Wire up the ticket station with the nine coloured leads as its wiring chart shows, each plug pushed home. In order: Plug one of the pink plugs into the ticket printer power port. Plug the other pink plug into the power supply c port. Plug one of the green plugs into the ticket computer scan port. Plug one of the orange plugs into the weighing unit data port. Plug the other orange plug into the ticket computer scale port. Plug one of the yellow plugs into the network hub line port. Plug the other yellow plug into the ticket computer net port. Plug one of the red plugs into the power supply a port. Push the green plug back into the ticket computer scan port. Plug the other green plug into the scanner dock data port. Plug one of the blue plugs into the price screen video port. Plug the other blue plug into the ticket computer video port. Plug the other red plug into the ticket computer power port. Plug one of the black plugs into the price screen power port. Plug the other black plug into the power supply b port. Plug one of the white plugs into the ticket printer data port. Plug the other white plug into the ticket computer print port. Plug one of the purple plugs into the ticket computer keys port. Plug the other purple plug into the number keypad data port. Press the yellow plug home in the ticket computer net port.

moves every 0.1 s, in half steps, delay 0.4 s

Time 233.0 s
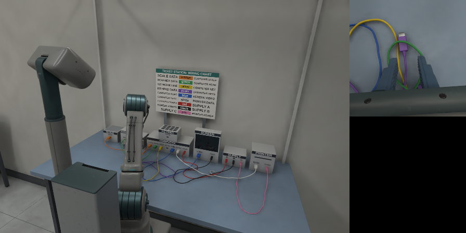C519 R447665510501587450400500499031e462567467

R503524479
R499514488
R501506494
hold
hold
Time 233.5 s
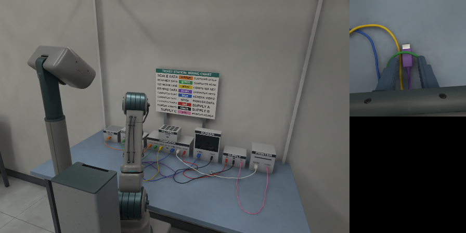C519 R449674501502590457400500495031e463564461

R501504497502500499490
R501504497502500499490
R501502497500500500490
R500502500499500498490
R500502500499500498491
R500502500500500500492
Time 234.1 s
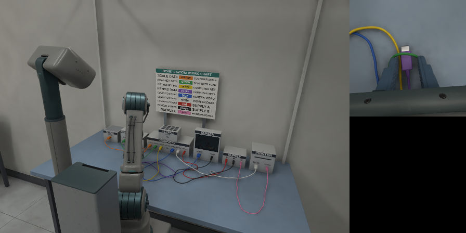C519 R449675501502591458400500495027e463563461

R500502500500500500492
R500502500500500500492
hold
hold
hold
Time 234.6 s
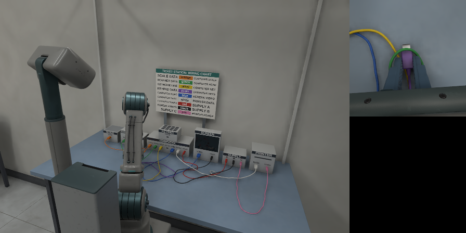C519 R449675500502591458400500495016e463563461

hold
R500472500
R502440503498506501500
R509424513497526502500e503484469
R518428527494546502500
R519450536493558500500
R520472534491562501500
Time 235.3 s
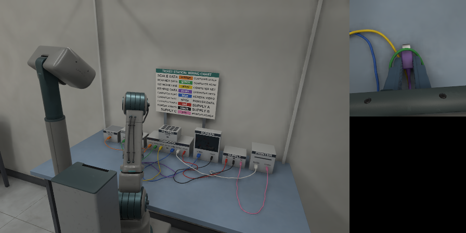C519 R449673500502591458400500495016e463563460

R520488537492564503500
R521494539493564504500
R521496539495564503500
R521498539495564503500
R522496541496564505500
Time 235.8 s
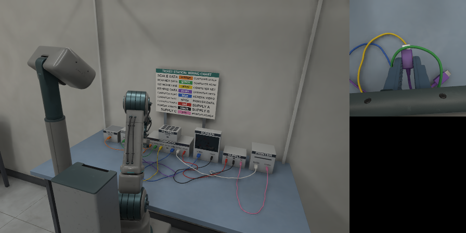C519 R452658507484588456406500534016e466561457

R522496541497562507500
R523496542497562507500
R523498542497564507500
R522498541497564507500
R523498538500564507500e504494488
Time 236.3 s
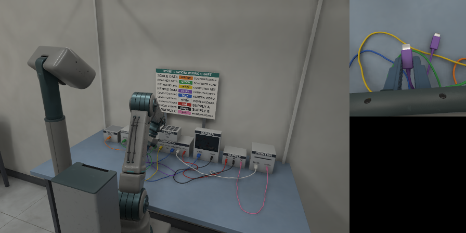C519 R458657517458585469440500580016e472563460

R522500533500562507500
R521502532502562506500
R524502529502564506500
R524504525503564505500
R524506522504562507500
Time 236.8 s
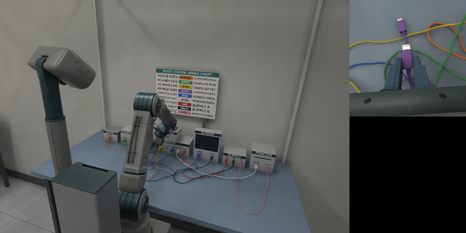C519 R464656528442581496493500600016e475563458

R524506518504562507500
R524506518503564505500
R523508513505564504500
R523508513507562503500
R526508514507562503500
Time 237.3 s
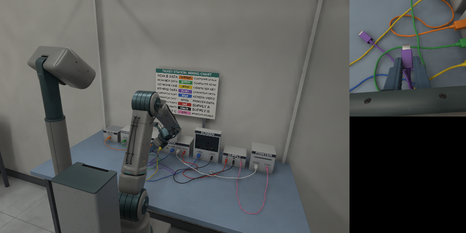C519 R470657535444577531548500588016e475560452

R528508513507562503500
R528508510508562502500
R526508507507558500500e477496494
R522510507504550499500e464498504
R521510510504546499500e449504514
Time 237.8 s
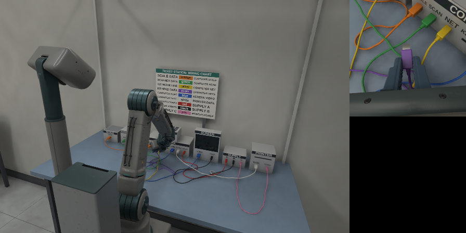C519 R476659540467573560588500547016e473556444

R524514511504546499500e439510524
R525514512504546499500e428514533
R527522518506540498500e417526548
R526532528506534498500e404540566
R520534530503522498500e419544563
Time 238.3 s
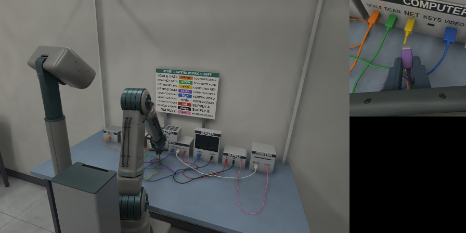C519 R483661542500569572600500500016e466555443

R512526526503510498500e448536549
R509516513e476522528
hold
hold
hold
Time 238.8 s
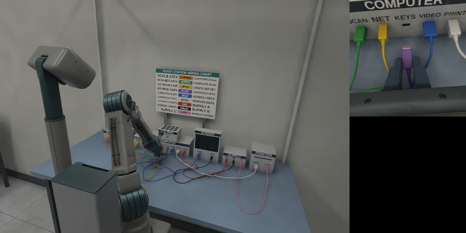C519 R488668547523567571595500469016e446563456

R488490479494502502500e492488474
R475480459489506505500e493476449
R467482457478512510500e520468443
R468494471468516514500e562468459
R466498484464522514500e579476479
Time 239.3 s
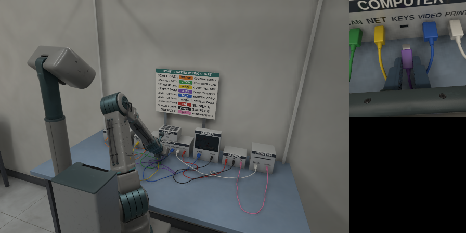C519 R489671549524566571595500468016e443565459

R462494489470524513500e565486493
R457492497489526505500e508498497
R460492500510528493500e452506496
R464494504524524482500e413514495
R474496505529520478500e395524497
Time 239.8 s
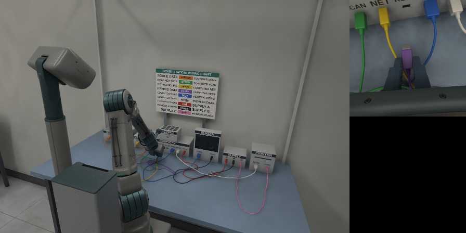C519 R482668541525581553590500457016e451559449

R483512507527516480500e386538506
R486530504521512484500e377554514
R491536504513506491500e396556516
R496530501507502496500e432542514
R502520499e468524509
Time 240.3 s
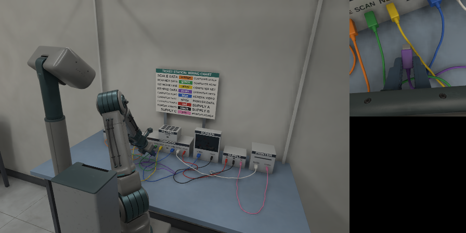C519 R472666541541575552579499439016e440561448

R502510499500502500515
hold
R500500500501500502500
hold
hold
